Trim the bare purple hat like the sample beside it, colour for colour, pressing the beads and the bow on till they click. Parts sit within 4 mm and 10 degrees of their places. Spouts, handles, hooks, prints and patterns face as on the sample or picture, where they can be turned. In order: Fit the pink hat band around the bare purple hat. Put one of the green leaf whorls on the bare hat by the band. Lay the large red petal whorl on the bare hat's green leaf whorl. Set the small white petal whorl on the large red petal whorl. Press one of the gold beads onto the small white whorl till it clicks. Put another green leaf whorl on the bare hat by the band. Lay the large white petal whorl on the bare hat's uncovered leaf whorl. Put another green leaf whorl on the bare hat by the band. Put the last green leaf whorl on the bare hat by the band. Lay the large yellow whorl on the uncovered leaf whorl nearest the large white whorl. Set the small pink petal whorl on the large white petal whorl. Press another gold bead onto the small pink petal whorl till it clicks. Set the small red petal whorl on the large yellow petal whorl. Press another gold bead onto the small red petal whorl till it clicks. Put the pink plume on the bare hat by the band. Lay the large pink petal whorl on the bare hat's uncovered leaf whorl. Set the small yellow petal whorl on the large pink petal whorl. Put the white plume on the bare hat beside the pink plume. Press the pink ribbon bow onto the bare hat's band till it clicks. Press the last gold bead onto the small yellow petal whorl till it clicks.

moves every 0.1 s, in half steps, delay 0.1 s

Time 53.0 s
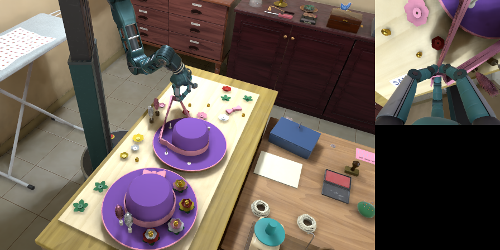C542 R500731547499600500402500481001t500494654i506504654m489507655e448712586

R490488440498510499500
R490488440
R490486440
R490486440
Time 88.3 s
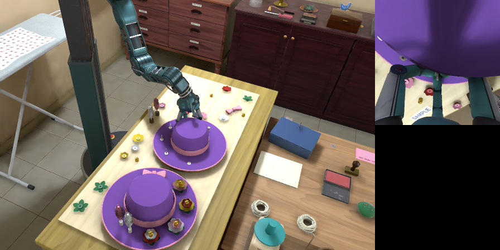C542 R509741517500600500402500522012t500486636i512507637m488507637e455703572

Rt500502499i496497497m504498497
Rt500501500i498499499m501499499
Rt500499500i501500500m499500500
Rt500498500i501501500m499501500
Rt500497500i502501500m498501500
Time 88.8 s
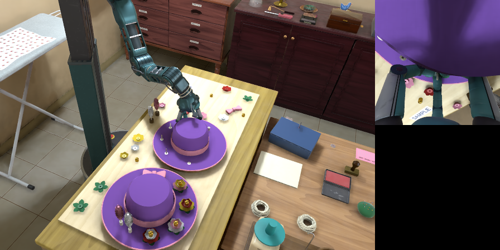C542 R509741517500600500402500522012t500486637i512507637m488507637e455703572

Rt500497500i504502500m496502500
hold
hold
R500496500t500499500
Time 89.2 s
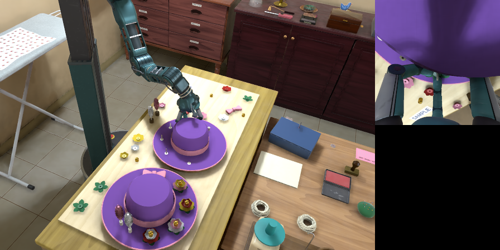C542 R509741516500600500402500522019t500482637i515509637m485509637e455703572

R500478500
R504460505
R516450522500498500500
R532450544500494500500
